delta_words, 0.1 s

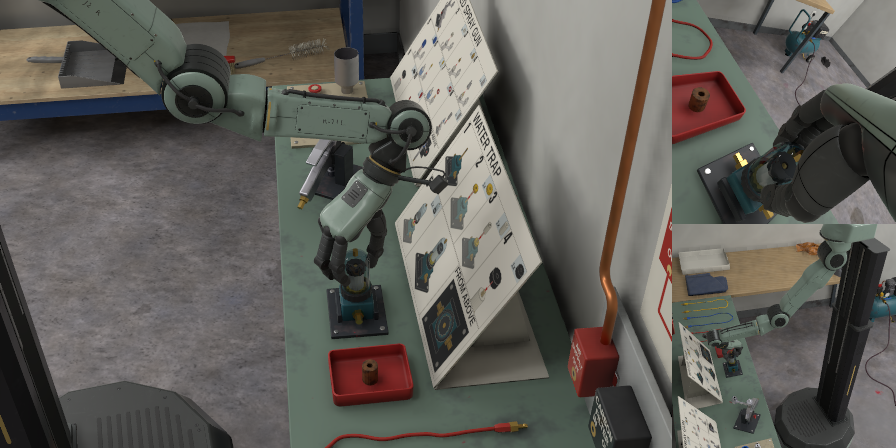R -2 1115 1201, 0 100 -1, -82 0 -57, 41, tips 20 25 149, 31 86 150, 8 85 149, -14 51 68. Camera 1226, -2 65 76, 100 3 0

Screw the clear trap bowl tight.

R left 1 up 1 tipaway 0 close 15t501509499i499495499m500496499r500499500
